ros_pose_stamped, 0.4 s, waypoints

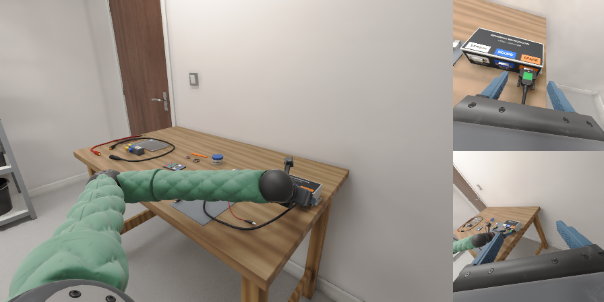R 655 -55 1137, 64 72 -26, 71 -69 -14, 110. L 718 386 875, 83 12 -55, 14 -99 0, 80. Camera 121 72 1278, 62 70 -36, 75 -66 0
right_pose: {position: {x: 0.6553, y: -0.0553, z: 1.1375}, orientation: {x: -0.747, y: -0.272, z: -0.535, w: 0.286}}
right_gripper: {position: 0.1100}
left_pose: {position: {x: 0.7182, y: 0.3858, z: 0.8745}, orientation: {x: -0.878, y: -0.061, z: -0.474, w: 0.033}}
left_gripper: {position: 0.0805}

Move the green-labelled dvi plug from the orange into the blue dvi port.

right_pose: {position: {x: 0.6549, y: -0.0552, z: 1.1377}, orientation: {x: -0.746, y: -0.271, z: -0.536, w: 0.286}}
left_pose: {position: {x: 0.7445, y: 0.3904, z: 0.8516}, orientation: {x: -0.877, y: -0.064, z: -0.474, w: 0.036}}
left_gripper: {position: 0.0545}
